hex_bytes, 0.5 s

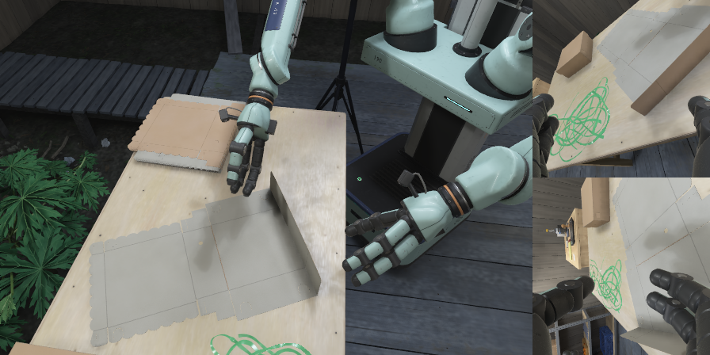R -62 621 552, -25 48 -84, 14 88 46, 64, tips 0 -44 176, 15 43 178, -15 43 178. L 169 621 385, -83 53 -17, 18 55 82, 152, tips 0 92 176, 15 -91 178, -15 -91 178. Camera 1523, 0 74 67, 100 0 0

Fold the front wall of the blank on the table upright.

9088DF2C780080080093C80080080080080080080080080070061B3A1800800800000800800800800800800800800800
